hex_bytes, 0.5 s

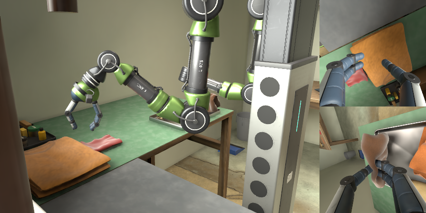R 255 415 1556, 36 80 48, -56 59 -58, 0, tips 0 -6 147, 12 10 148, -12 10 147. L -266 347 896, -13 99 -4, -94 -14 -30, 40, tips 0 29 145, 12 -28 147, -12 -28 147. Base. Camera 534, 0 30 95, 100 1 0

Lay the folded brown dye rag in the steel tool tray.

80594580672C806809FED800800800800800800800800800800800800800800800AEE800800800800800800800800800800800800
